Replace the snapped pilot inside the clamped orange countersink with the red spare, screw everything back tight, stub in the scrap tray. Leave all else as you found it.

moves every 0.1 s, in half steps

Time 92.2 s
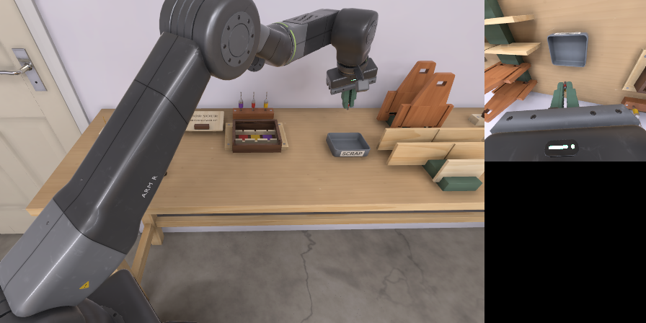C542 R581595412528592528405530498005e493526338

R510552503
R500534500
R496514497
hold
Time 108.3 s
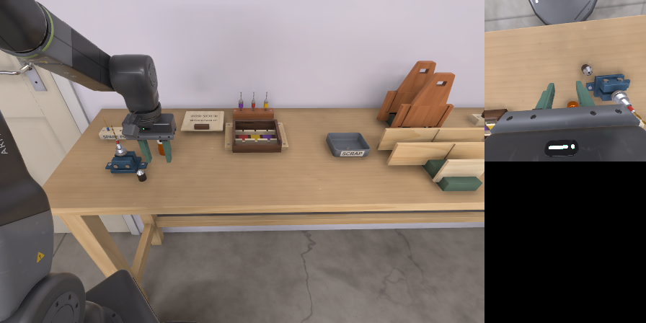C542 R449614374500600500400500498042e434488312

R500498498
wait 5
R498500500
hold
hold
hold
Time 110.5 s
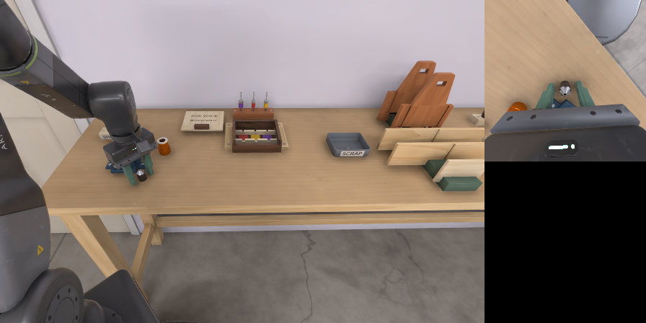C542 R436626369500600500435500424042e428491318

hold
hold
hold
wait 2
R498486498
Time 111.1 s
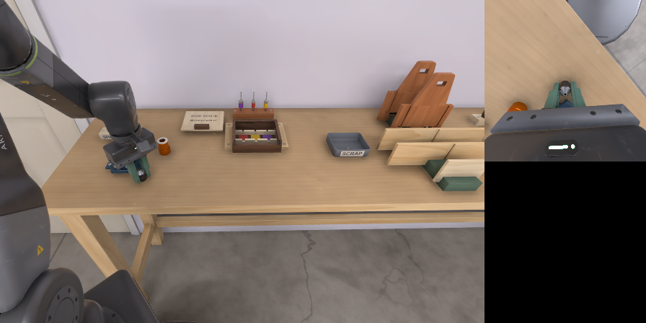C542 R436626369500600500435500424021e428491318

R498470498500498500500
R500446498502490500500
R500422498500482500500
R500398498500476500500
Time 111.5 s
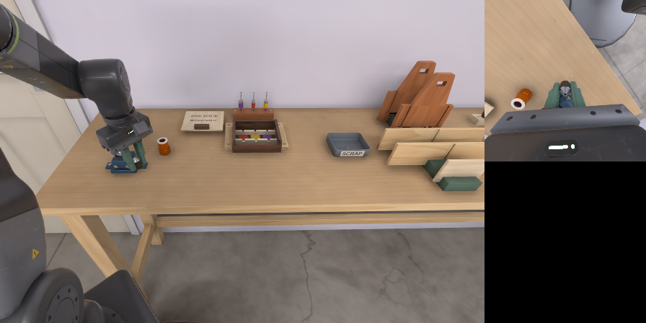C542 R436612369500600500443500418021e429487308

R498386498500472500500
R496384501500470500500
R489392509500468500500
R468414524500464500500
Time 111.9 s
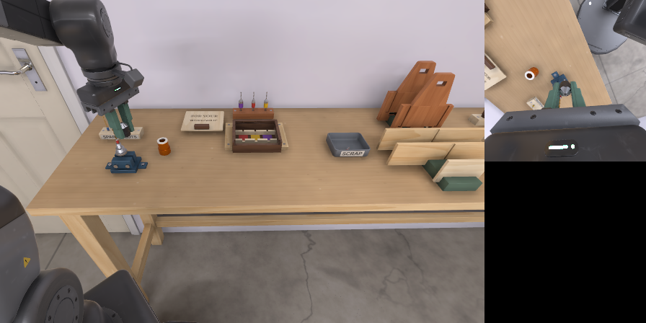C542 R434587371500600501464500407021e432483291

R448440541498462500500
R441466548498464500500
R447488543500468500500
R466518527502474500500
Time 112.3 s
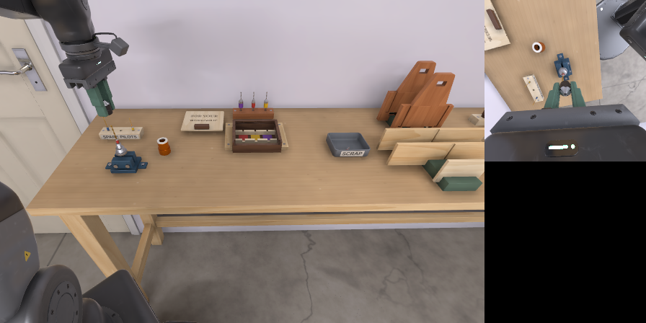C542 R423581380500600499487499401021e428484296

R482542514502478500500
R493550505502486500500
R498548500500492500500
R500544498
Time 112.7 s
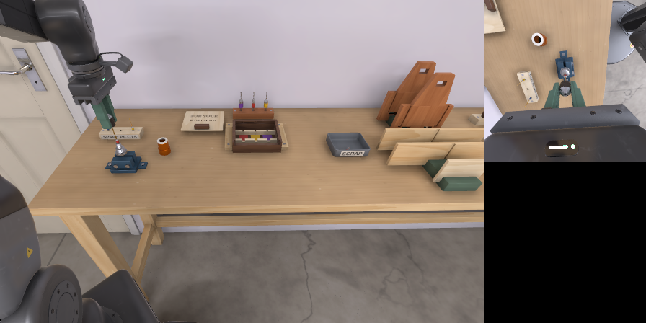C542 R421593382500600500500500400021e426486302

R500542498
R500540498
R501538496
R500532498
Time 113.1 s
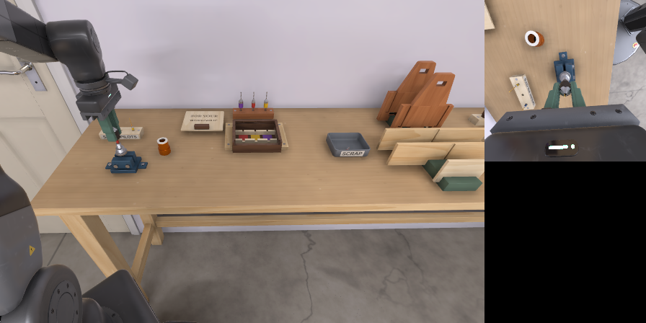C542 R421601382500600500500500400021e425487307

R500522498
R500512498
hold
hold
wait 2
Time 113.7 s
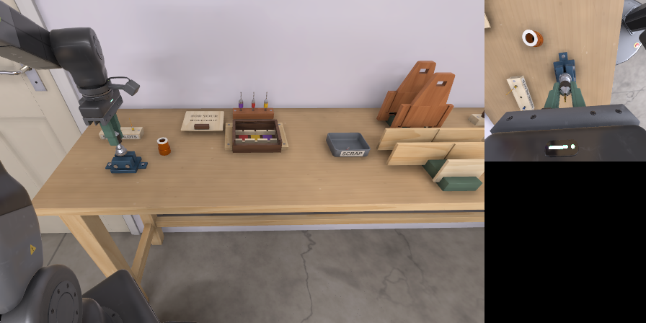C542 R421604382500600500500500400021e424488309

R498502498500470500500
R498504498500438500500
R500506498500414500500
R500504498502396500500
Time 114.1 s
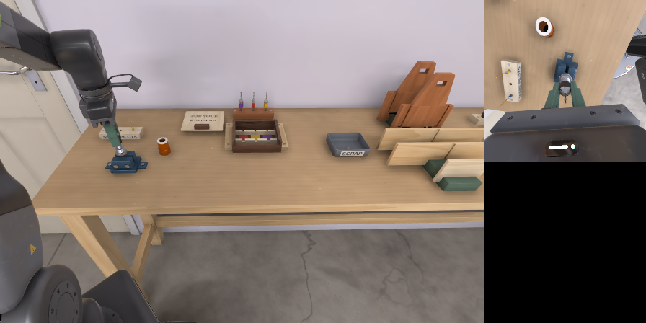C542 R421605382500600500531500405021e424489310

R500504498502388500500
R501502496500388500500
R500500498500394500500
R500498498500406500500
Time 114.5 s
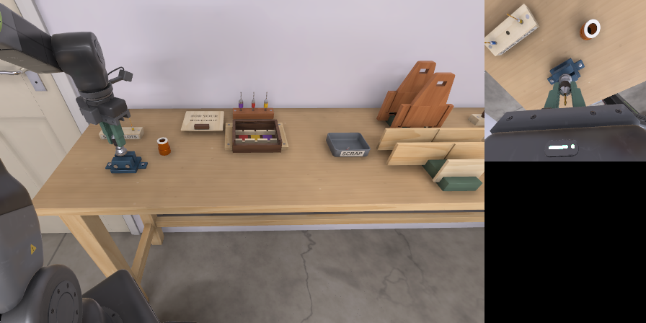C542 R421606382500600500595500469021e424489310

R500498498500426500500
R500498498500450500500
R500500498500474500500
hold
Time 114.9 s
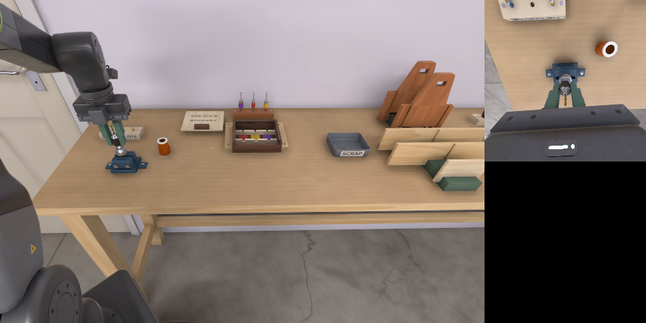C542 R421606382500600500600500508021e424489310

R500498498
hold
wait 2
R500502498
R500506498500504500500
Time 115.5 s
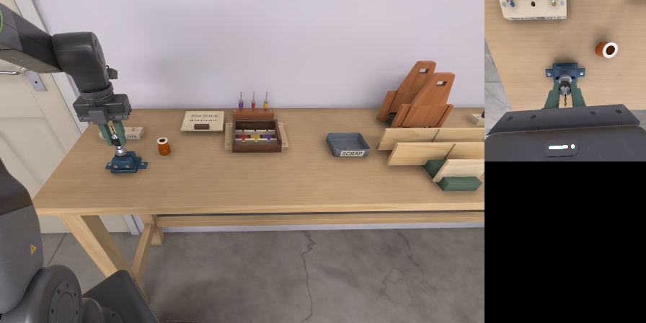C542 R421606382500600500600500510021e424489311

R500504498500530500500
R498500498500562500500
R498500498500590500500
R498500498500608500500
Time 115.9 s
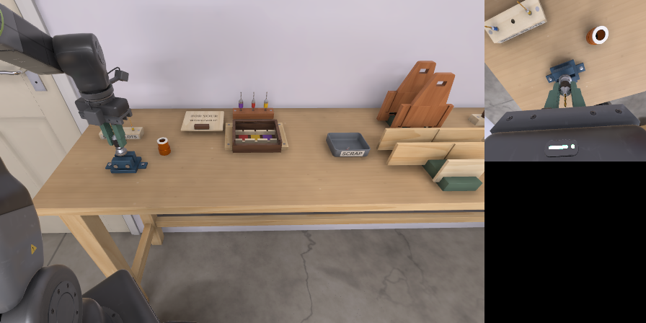C542 R421607382500600500594500467021e424489311

R498500498500616500500
R498500498500616500500
R500500498500616500500
R500500498500616500500
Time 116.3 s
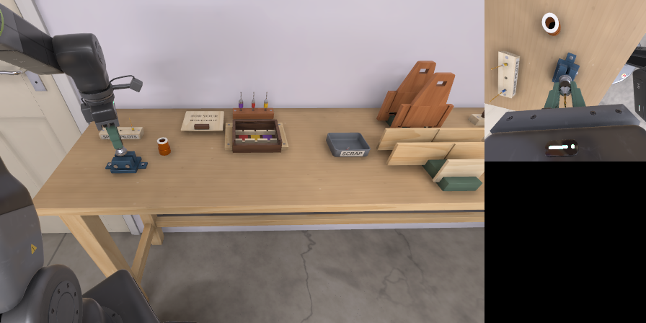C542 R421607382500600500544500410021e424489311

R500500498500616500500
R500500498500616500500
R500500498500616500500
R500500498500616500500
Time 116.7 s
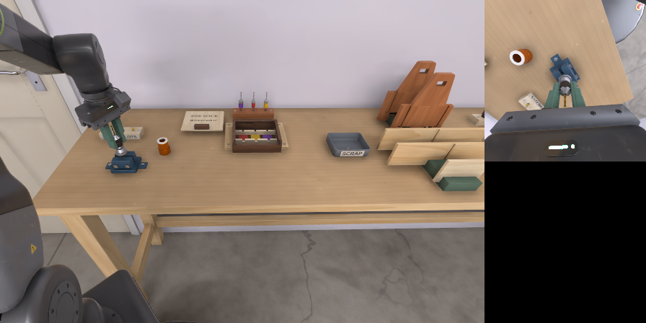C542 R421607382500600500448500415021e424489311

R500500498500616500500
R500500498500616500500
R500500498500616500500
R500500498500618500500
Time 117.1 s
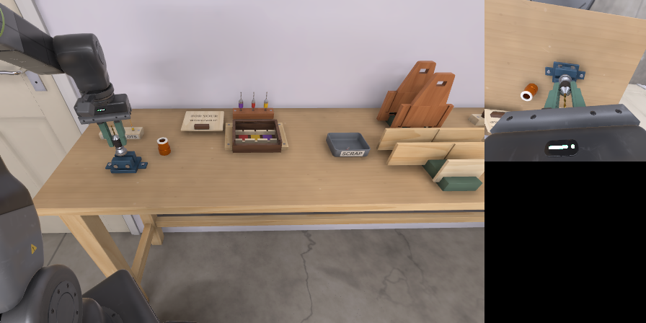C542 R421607382500600500401500487021e424489311

R500500498500618500500
R500500498500616500500
R498498498500616500500
R498498498500616500500
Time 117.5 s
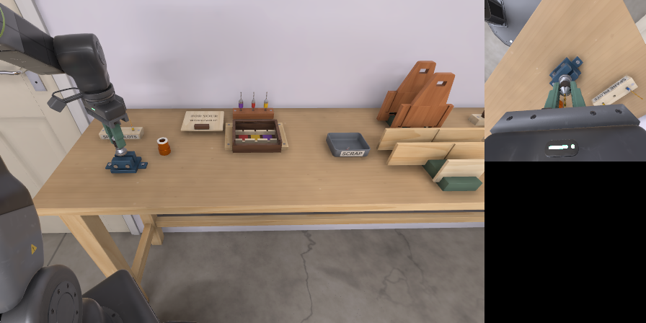C542 R421607382500600500421500561021e424489311

R498498498500616500500
R498498498500616500500
R498498498500616500500
R498498498500616500500
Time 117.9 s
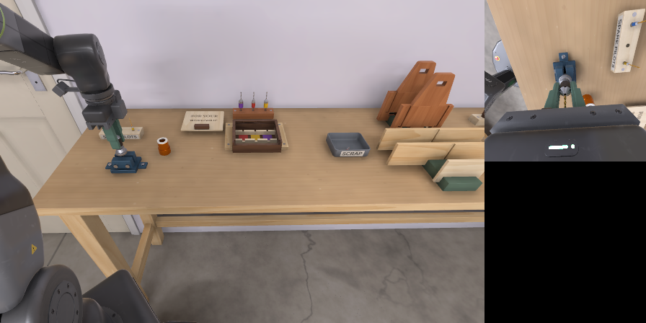C542 R421607382500600500509500600021e424489311

R498498498500616500500
R498498498500614500500
R498498498502598500500
R498498498500578500512
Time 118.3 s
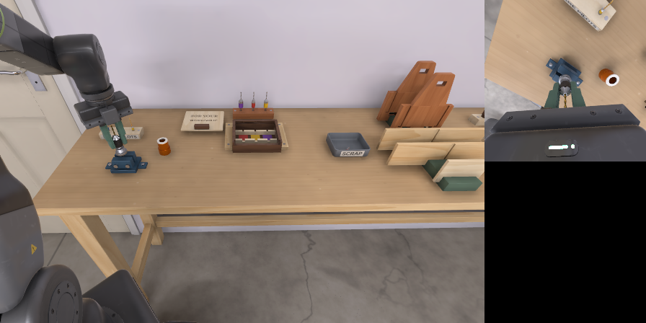C542 R421607382500600500580500560021e424489311

R498498498500544500500
R498498498502514500500
hold
hold
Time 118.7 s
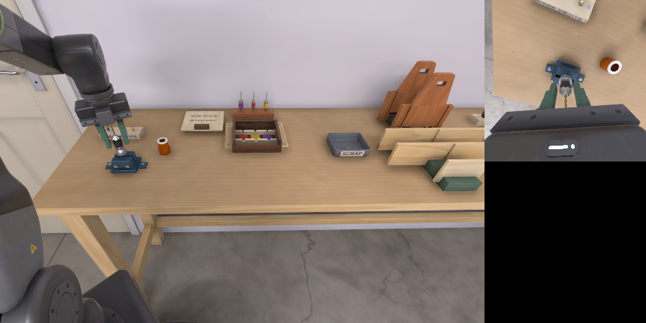C542 R421607382500600500590500543033e424489311

hold
hold
hold
R500500498500468500500
R500500500500434500500
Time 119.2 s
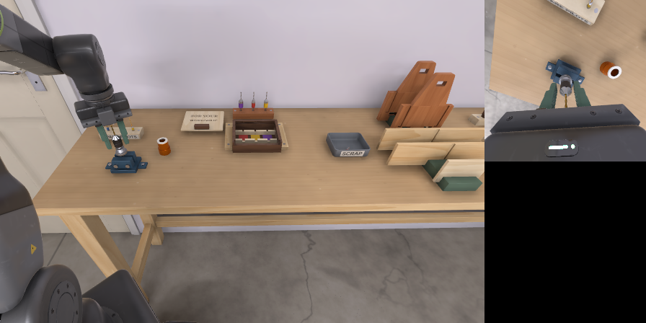C542 R421607382500600500585500552033e424489311

R500500500500408500500
R500498498500392500500
R500498498500386500500
R500498498500384500500
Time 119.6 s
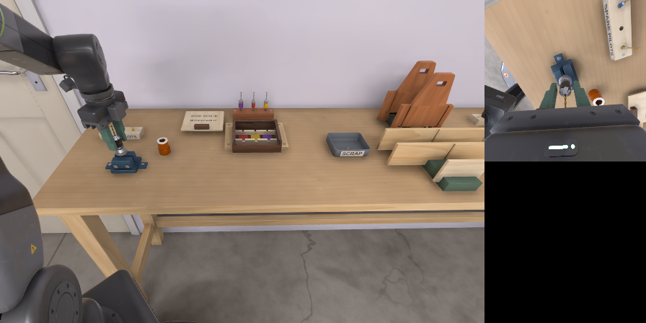C542 R421607382500600500524500597033e424489311

R500500498500384500500
R500498498500384500500
R500498498500384500500
R500498498500384500500
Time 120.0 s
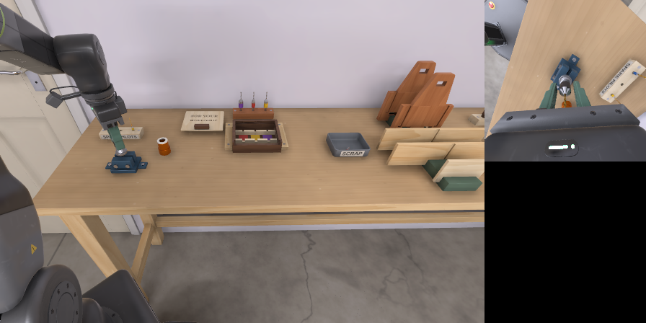C542 R421607382500600500439500580033e424489311

R500500498500384500500
R500500498502384500500
R498498498502384500500
R498498498500384498500
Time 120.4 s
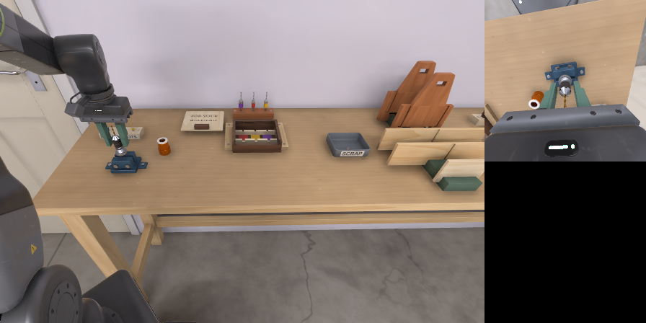C542 R421607382500600500400500492033e424489311

R500498498500384498500
R500500498500384500500
R500500498500384500500
R500498498500384500500
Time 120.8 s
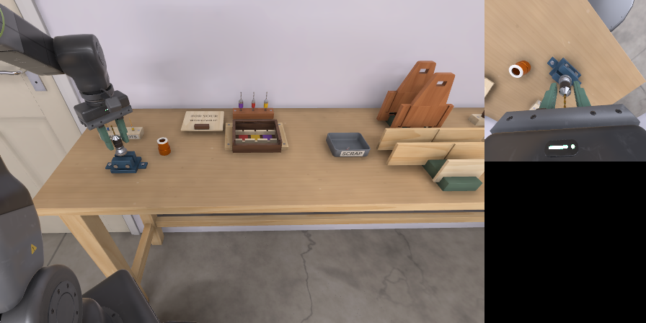C542 R421607382500600500444500417033e424489311

R500498498500384500500
R500498498500384500500
R500500498500384500500
R500500498502384500500
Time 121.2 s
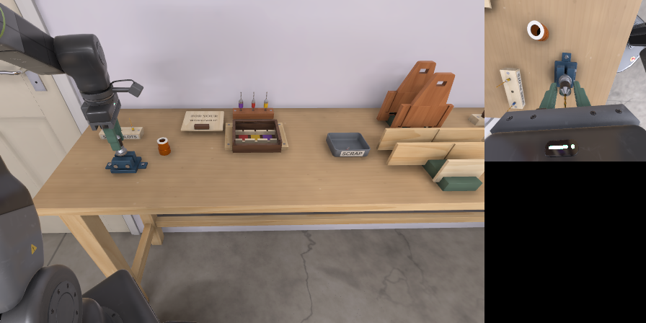C542 R421607382500600500530500404033e424489311

R500498498502384500500
R500498498500384498500
R498498498500382498500
R498498498500386500500
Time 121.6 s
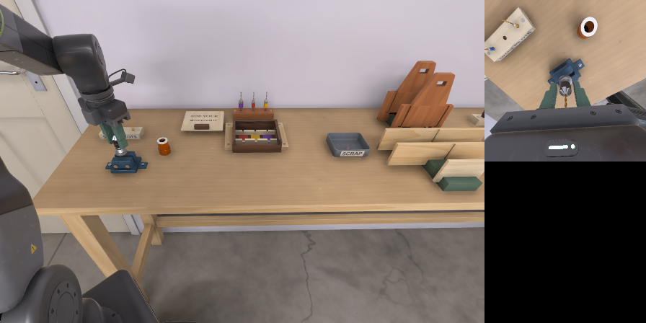C542 R421607382500600500593500464033e424489311

R500498498500402500500
R500500498500424500478
R500500498500456500500
hold
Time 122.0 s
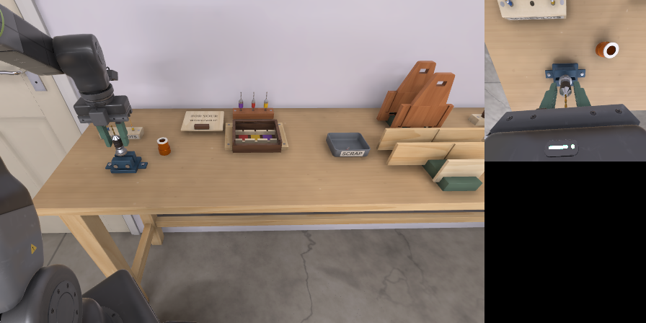C542 R421607382500600500599500510033e424489311

hold
hold
hold
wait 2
R500498498500532500500
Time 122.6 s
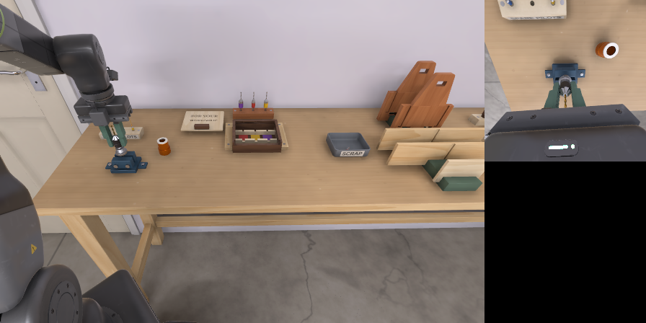C542 R421607382500600500600500506021e424489311

R500500498500566500500
R500500498500590500500
R500500498500608500500
R498500498500614500500
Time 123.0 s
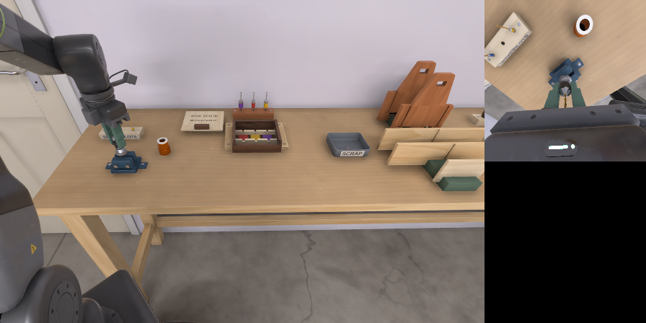C542 R421607382500600500585500447021e424489311

R498500498502616500500
R498500498502616500500
R500500498500616500500
R500500498500616500500
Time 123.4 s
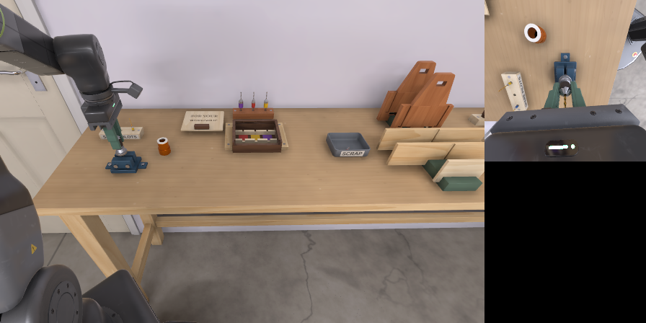C542 R421607382500600500501500400021e424489311

R500500498500616500500
R498500498500616500500
R498500498500616500500
R498500498502616500500
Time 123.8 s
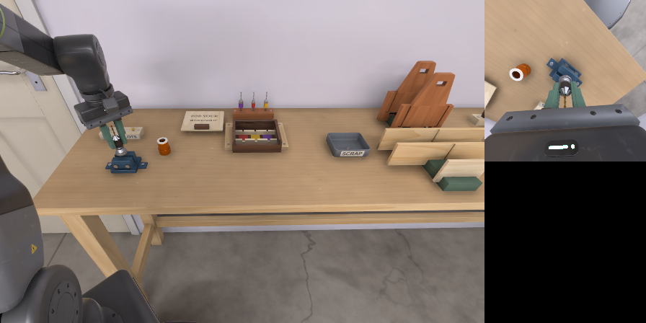C542 R421608382500600500430500428021e424489311

R500500498502618500500
R500500498500618500500
R500500498500616500500
R500500498500616500500
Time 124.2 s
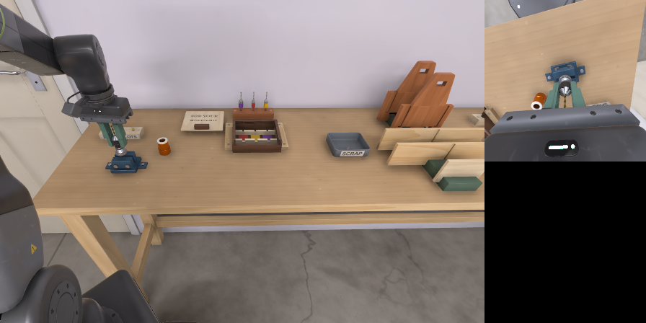C542 R421608382500600500402500521021e424489311

R500500498500616500500
R500500498502616500500
R500500498500616500500
R500500498500616500500
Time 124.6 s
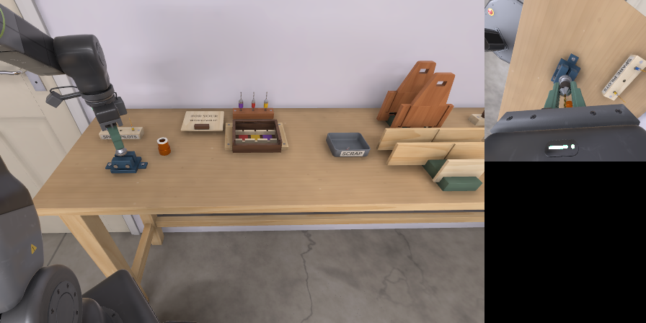C542 R421608382500600500445500584021e424489311

R500500498502616500500
R500500498500616500500
R500500498500616500500
R500500498502616500500
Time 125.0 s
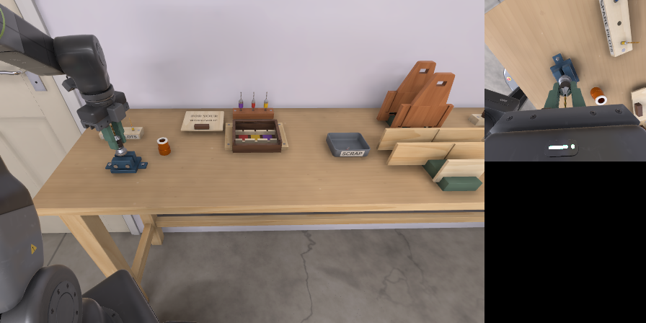C542 R421608382500600500541500591021e424489311

R500500498500614500500
R500500498500600500500
R500500498500578500511
R500500498500544500500
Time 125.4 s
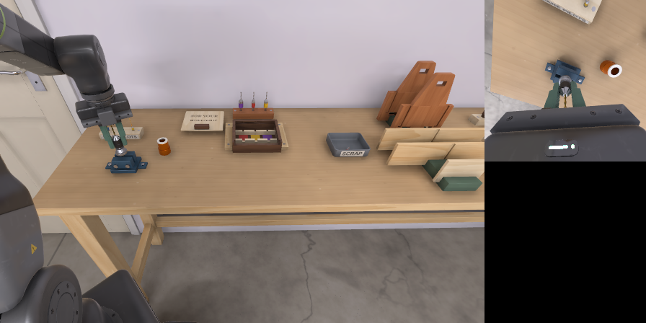C542 R421608382500600500589500545021e424489312

hold
hold
hold
hold
R498498498
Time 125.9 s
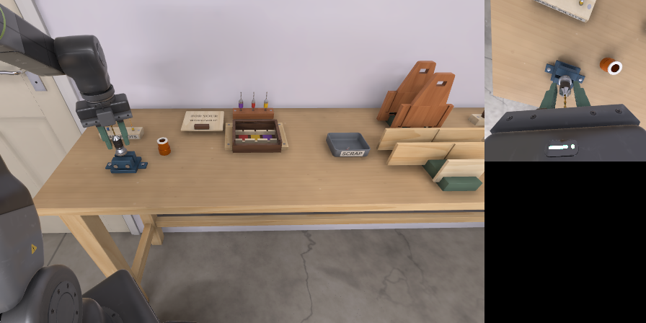C542 R421608382500600500590500543032e424489312

hold
hold
hold
R500498498500468500500
R500498498500434500500
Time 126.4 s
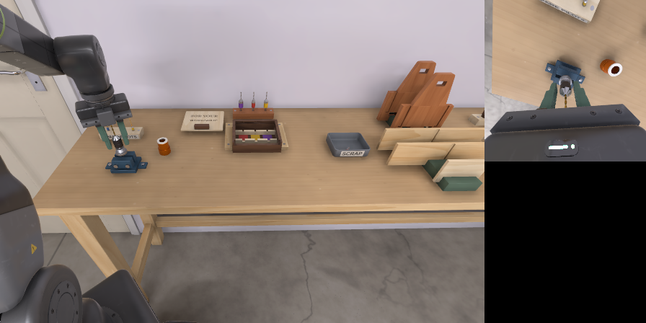C542 R421608382500600500585500552032e424489311

R500498498500410500500
R500498498502392500500
R500498498502384500500
R500498498500384500500
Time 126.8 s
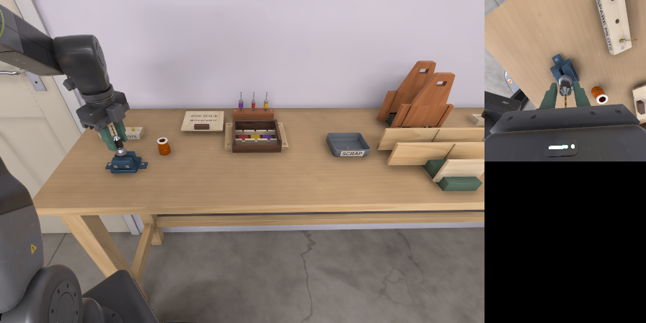C542 R421608382500600500534500594032e424489311

R500500498500384500500
R500500498500384500500
R500498498500384500500
R500498498500384500500
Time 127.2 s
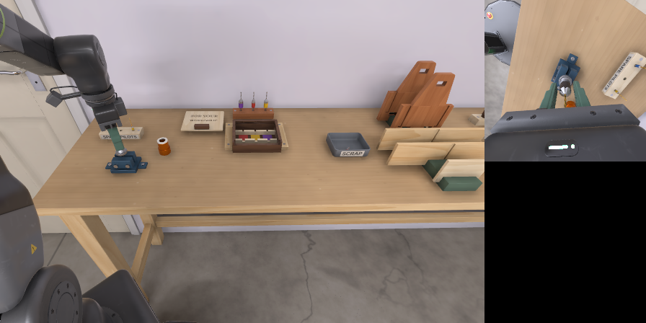C542 R421608382500600500439500579032e424489311

R500500498500384498500
R500500498500384498500
R498498498500384500500
R500498498500384500500
